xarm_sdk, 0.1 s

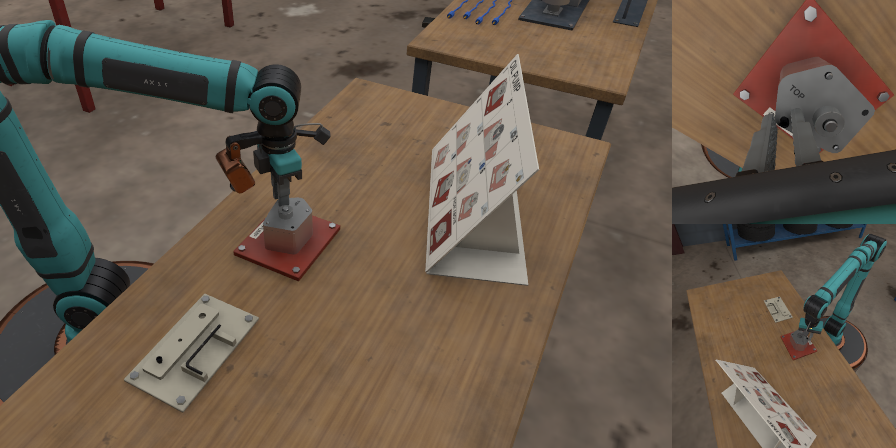R 438 258 87, -1 -1 -100, 89 -46 -1, 17. Camera 1056 -419 815, -44 61 -66, 81 59 1
arm.set_servo_cartesian([437.5, 257.7, 86.8, -179.7, 0.6, 62.6])
arm.set_gripper_position(130)

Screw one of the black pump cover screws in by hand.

arm.set_servo_cartesian([437.1, 257.7, 87.7, -179.8, 0.1, 100.1])
